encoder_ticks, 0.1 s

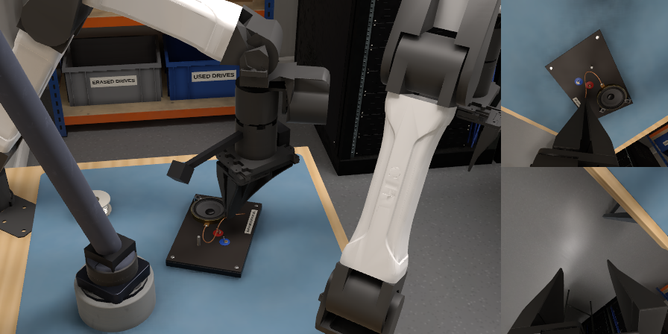R joints 0 24 76 79 89 1, 396 -296 976, 0 2 -100, 1 100 2, 75. L joints 67 32 79 69 90 42, 184 -59 915, 1 -1 -100, 41 91 0, 1. Camera -443 -442 1508, 71 40 -57, 50 -86 2
2047,2325,2917,2952,3059,2056,75,2807,2408,2948,2830,3077,2530,1

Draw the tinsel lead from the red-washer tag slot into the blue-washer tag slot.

2047,2325,2917,2952,3059,2056,75,2824,2425,2926,2833,3077,2468,0
